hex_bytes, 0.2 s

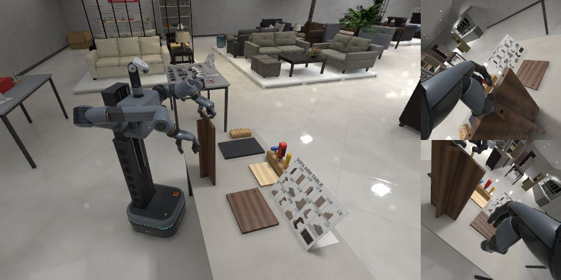R -124 642 873, 2 100 -1, 93 -2 36, 45, tips 17 16 124, 26 78 124, 6 78 124, -15 78 121. L -21 600 1127, 11 99 -4, -95 12 28, 7, tips 17 -30 107, 25 -63 107, 6 -44 75, -13 -40 66. Base. Camera 1799, -1 56 83, 100 1 0

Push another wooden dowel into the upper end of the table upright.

8008008008008008008758008008008008008008008008008008008007FD80A85D800800800ECB800800800800800800800800800800800800800800800
